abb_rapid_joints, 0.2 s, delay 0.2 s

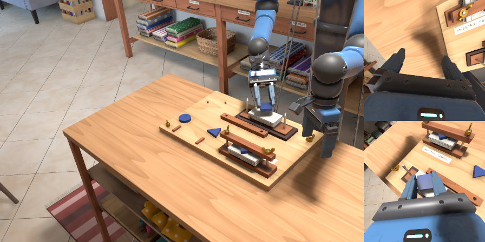R joints -29 -22 111 21 -38 154, 395 15 118, 57 57 -59, 70 -71 -1, 38. L joints 9 17 94 0 -107 138, 544 284 168, 8 0 -100, -55 -84 -5, 94. Torso joints 816. Base. Camera 1324 639 837, -53 -62 -57, -71 70 -10
T_ROB_R: MoveAbsJ [-28.9,-22.2,110.7,21.4,-37.8,153.7], vmax, fine, tool0;
T_ROB_R: g_MoveTo 38.3;
T_ROB_L: MoveAbsJ [8.6,17.0,94.4,0.5,-106.8,138.3], vmax, fine, tool0;
T_ROB_L: g_MoveTo 94.0;
Set_torso [815.5];
Set_base [0.0,0.0,0.0];

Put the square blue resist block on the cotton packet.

T_ROB_R: MoveAbsJ [-28.8,-22.1,109.4,22.0,-36.8,153.0], vmax, fine, tool0;
T_ROB_R: g_MoveTo 25.1;
